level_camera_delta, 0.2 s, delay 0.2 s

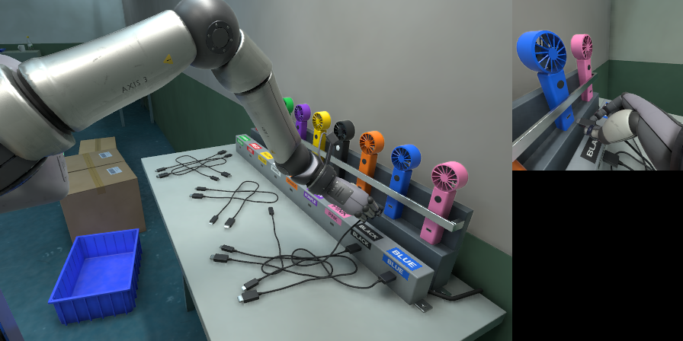R 242 348 544, 68 65 34, 44 0 -90, 2, tips 13 29 105, 14 50 106, 6 37 54, -8 35 48. Base. Camera 1269, 0 43 90, 100 -1 0

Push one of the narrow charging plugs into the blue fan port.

R504500501503502502498t501510497i501490497m500500501r500499501 B500500500
